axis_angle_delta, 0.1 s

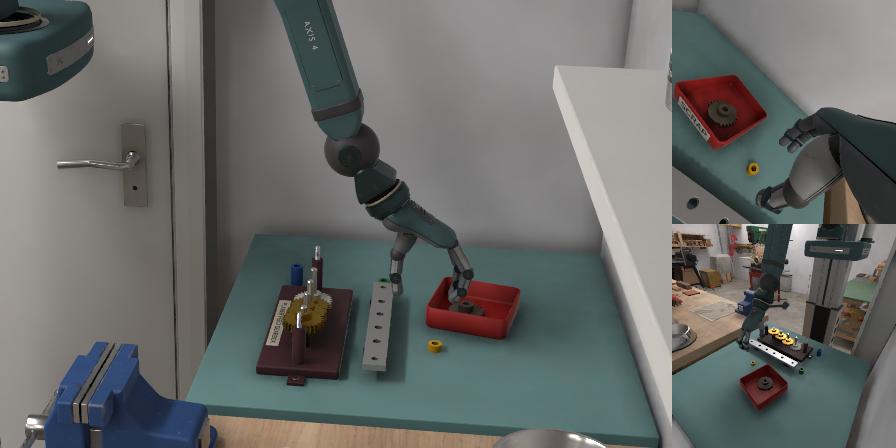R 659 9 99, -1 0 -100, 100 -1 -1, 64, tips 15 7 125, 21 86 126, 4 87 125. Camera 639 -1455 775, -7 93 -37, 100 9 3

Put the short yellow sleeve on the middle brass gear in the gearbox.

position: 1.7 0.3 -4.1; rotation: -0.31 -0.64 0.71 0.7; gripper: 6.4; thumb: 0.0 0.0 0.0; index: 0.0 0.1 0.0; middle: 0.0 0.1 0.0
